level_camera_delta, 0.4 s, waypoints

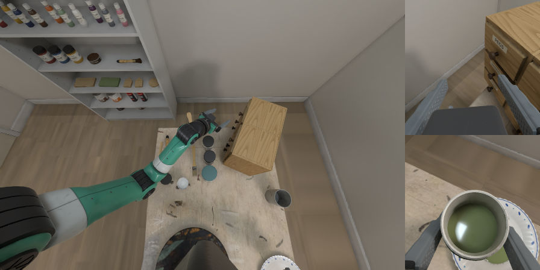R 367 723 -359, 54 80 26, 40 3 -92, 71. L 88 580 324, 58 54 61, 72 0 -69, 80. Base. Camera 851, 0 93 36, 100 0 0

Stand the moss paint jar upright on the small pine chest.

R500494505497496498493 L500500500
